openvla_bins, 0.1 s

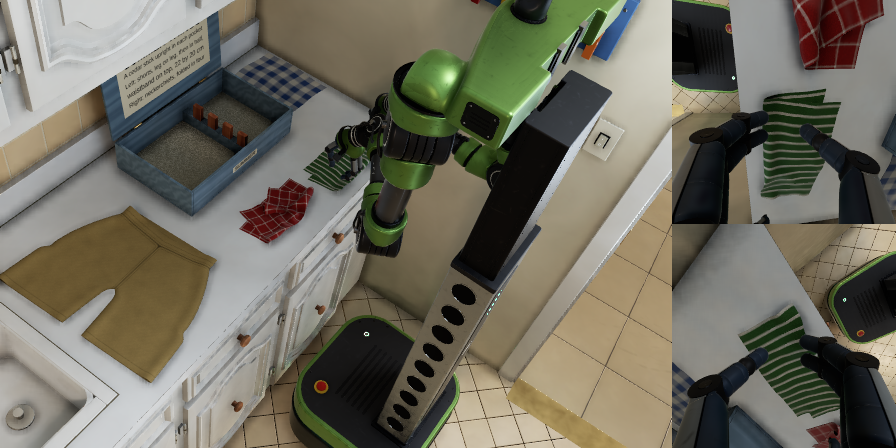R 122 -271 2142, -22 51 83, 39 83 -40, 34, tips 0 -26 145, 12 25 146, -12 25 147. L 10 -160 2042, -26 55 79, -76 -62 18, 34, tips 0 26 145, 12 -25 147, -12 -25 147. Base. Camera 1539, 15 -62 -77

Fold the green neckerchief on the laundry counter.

127 127 128 128 128 128 69 128 128 128 128 128 128 128 128 128 128 128 128 128 128 128 69 128 128 128 128 128 128 128 128 128 128 128 128
